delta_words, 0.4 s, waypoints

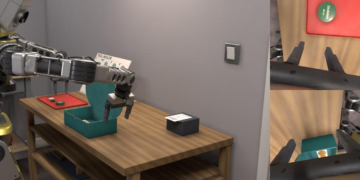R -76 500 1582, -20 94 27, -81 0 -59, 100. L -421 515 2115, -5 99 9, 90 0 44, 51. Base. Camera 1423, 0 23 97, 100 -1 0

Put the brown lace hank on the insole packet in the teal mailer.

R right 0 L left 68 down 11 away 137 cw 2 B500500500
